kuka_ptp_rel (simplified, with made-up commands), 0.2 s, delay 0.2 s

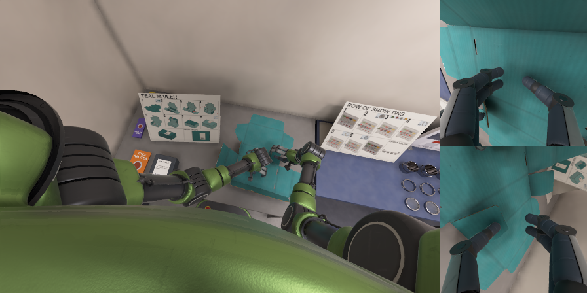R joints 14 4 72 10 -75 -87, 495 -193 72, 25 72 -64, 21 61 77, 42, tips 0 -32 146, 12 28 147, -12 28 147. L joints -47 14 57 -11 -81 -44, 376 -130 27, -2 -43 -90, 5 90 -43, 31, tips 0 23 144, 12 -25 147, -12 -25 147. Torso joints 821. Base. Camera 84 14 1002, 38 9 -92, 24 -97 0

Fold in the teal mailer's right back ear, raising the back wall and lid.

R: PTP_REL {A1 -0.03, A2 0.08, A3 -0.10, A4 0.00, A5 0.03, A6 0.03}
R: GRIP(39.7)
L: GRIP(60.4)
